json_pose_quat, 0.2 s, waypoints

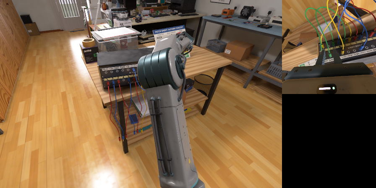R 701 -149 920, 53 9 -85, 2 99 12, 26. Base. Head -11 39. Camera 8 134 1316, 76 -15 -63, -19 -98 0
{"arm": {"position": [0.701, -0.149, 0.920], "rotation": [0.272, 0.028, 0.960, 0.057], "gripper": 0.026}, "base": [0.000, 0.000, 0.000], "head": [-0.190, 0.680]}

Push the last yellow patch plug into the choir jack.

{"arm": {"position": [0.633, -0.147, 0.915], "rotation": [0.264, 0.095, 0.953, 0.117]}}
